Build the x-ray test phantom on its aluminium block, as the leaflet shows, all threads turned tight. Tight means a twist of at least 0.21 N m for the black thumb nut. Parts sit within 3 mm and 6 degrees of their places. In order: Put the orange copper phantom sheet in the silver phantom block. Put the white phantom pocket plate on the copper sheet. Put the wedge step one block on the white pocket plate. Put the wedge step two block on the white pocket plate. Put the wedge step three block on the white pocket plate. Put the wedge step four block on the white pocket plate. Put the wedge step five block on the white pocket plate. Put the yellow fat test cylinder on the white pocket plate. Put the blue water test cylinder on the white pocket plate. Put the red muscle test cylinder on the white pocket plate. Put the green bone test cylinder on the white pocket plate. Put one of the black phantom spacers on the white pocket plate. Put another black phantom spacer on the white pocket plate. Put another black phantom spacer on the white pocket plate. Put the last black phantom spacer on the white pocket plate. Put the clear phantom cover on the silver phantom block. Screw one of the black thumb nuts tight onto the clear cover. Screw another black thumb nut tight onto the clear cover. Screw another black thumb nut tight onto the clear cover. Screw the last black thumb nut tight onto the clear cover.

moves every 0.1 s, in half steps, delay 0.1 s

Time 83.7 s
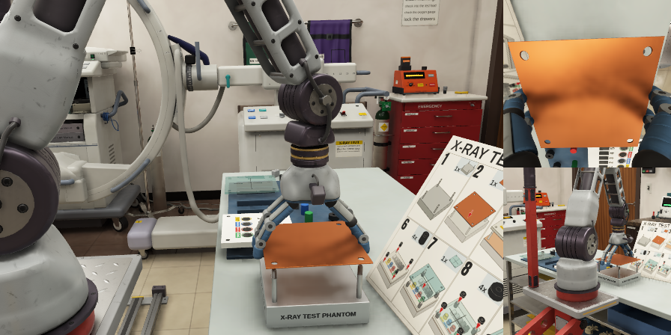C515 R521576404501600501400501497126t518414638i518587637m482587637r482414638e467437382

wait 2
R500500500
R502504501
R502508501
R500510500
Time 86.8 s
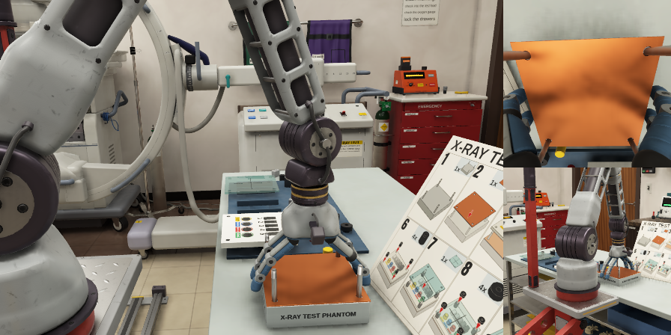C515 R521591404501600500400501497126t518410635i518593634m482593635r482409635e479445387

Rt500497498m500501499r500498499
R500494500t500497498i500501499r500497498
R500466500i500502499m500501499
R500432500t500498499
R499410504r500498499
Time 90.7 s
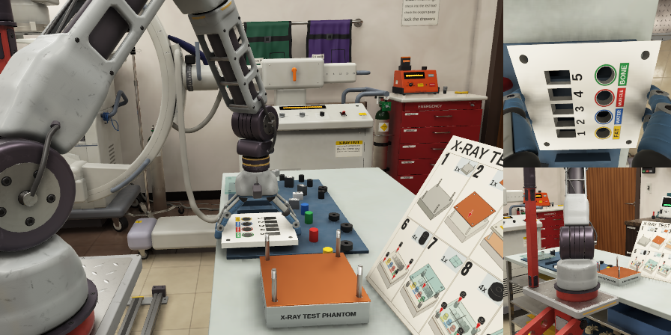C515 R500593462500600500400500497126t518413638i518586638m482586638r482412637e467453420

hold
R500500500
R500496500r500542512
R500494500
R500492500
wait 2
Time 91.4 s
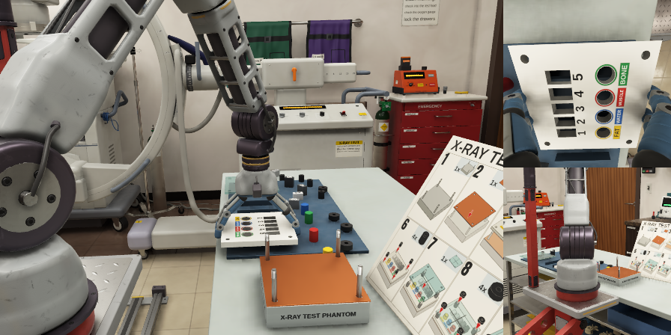C515 R500593462500600500400500497126t518413638i518586638m482586638r482413638e466452419

hold
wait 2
R501480496
R503460490
R511442468
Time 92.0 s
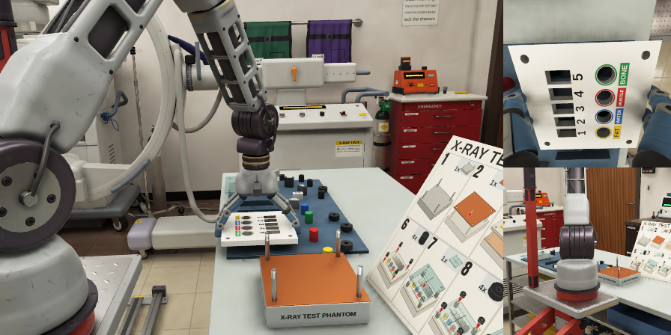C515 R500592461500600500400500497126t518413638i518586638m482586638r482413638e466451419

R519434447
R526432425
R530438415
R532450407
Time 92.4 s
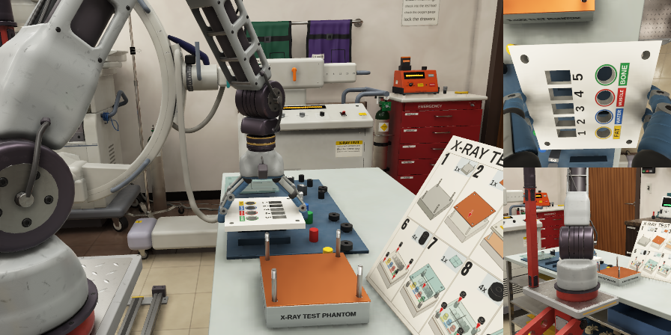C515 R504579452500600500400500497126t518413638i518586638m482586638r482413638e462443407

R533460405t500526509m500464511r500543512
R533472408500500497500
R532482409
R531492411
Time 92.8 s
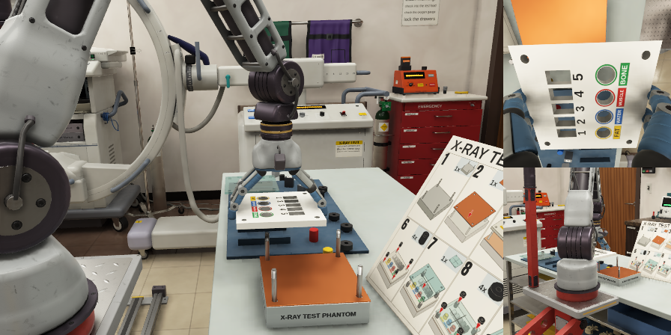C515 R510571433500600501400500497126t518414638i518586638m482586638r482413638e460437394

R532498409
R533500408
R531504411
R524512431
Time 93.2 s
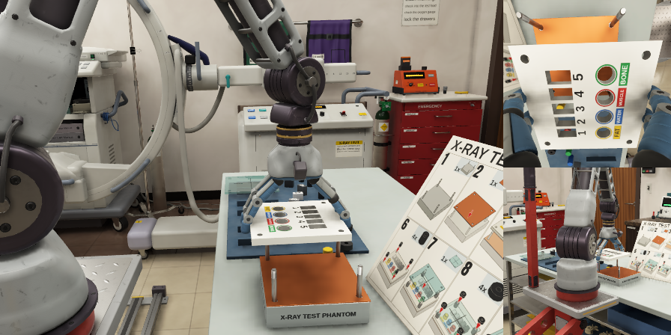C515 R517570414501600501400501497126t518414638i518586638m482587638r482413638e462435385

R515520456
R507516480
R502506494
hold
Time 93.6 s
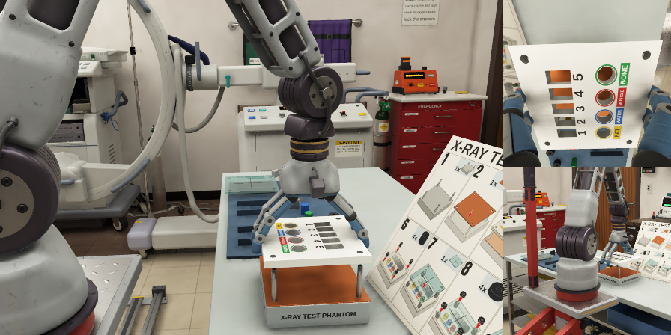C515 R520573403500600500400500497126t518414638i518586638m482587638r482413638e465436381

R500500500
hold
R500498500
hold
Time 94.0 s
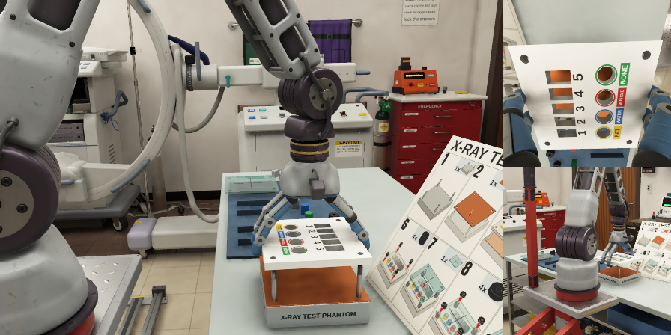C515 R520573403501600500400501497126t518414638i518586638m482587638r482413638e465436381

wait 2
R500500500
R500504500502500501500
R500508500
R500510500
R500510500
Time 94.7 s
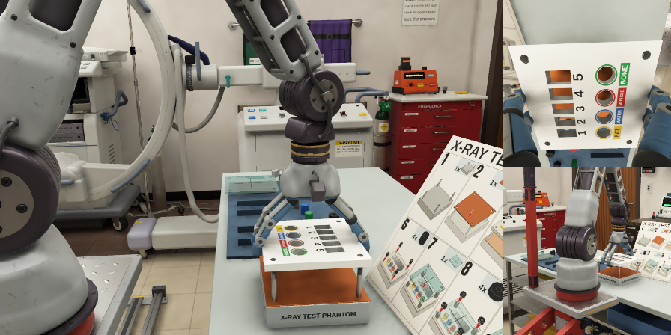C515 R520574403500600501400500498126t518414638i518586638m482587638r482413638e466437382

R500510500
R500508500m500465511r500544512
R500504500
hold
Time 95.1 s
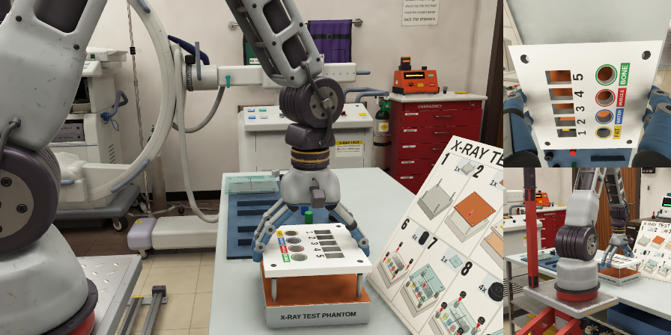C515 R520577403500600501400500497126t518414638i518586638m482587638r482413638e468438382

hold
R500512500
R500526500
R500536500
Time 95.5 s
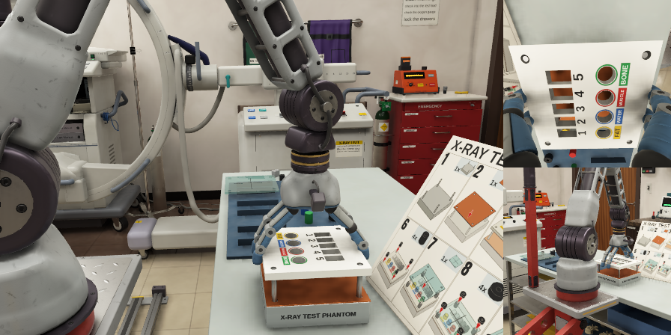C515 R520579403500600501400500497126t518414638i518587638m482587638r482414638e469438383

R500532500
R500530500
R500526500
R500520500
